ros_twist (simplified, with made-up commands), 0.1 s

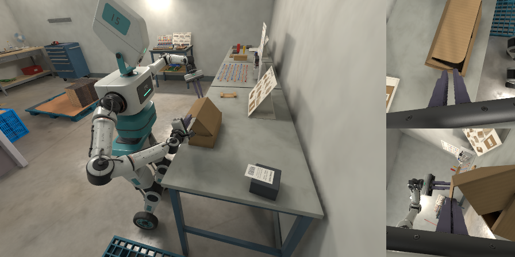R 390 -42 187, 14 99 0, 26 -4 -96, 2. L 419 243 187, 34 -44 -83, -93 -28 -23, 13. Base. Camera 575 -887 699, -16 81 -57, 99 15 -6

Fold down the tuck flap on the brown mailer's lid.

right_twist: {linear: {x: 0.013, y: -0.002, z: -0.031}, angular: {x: -0.09, y: -0.60, z: 0.01}}
right_gripper: {position: 0.000}
left_twist: {linear: {x: -0.035, y: -0.091, z: 0.020}, angular: {x: -0.82, y: 0.53, z: 0.12}}
left_gripper: {position: 0.013}
cmd_vel: {linear: {x: 0.000, y: 0.000}, angular: {z: 0.00}}
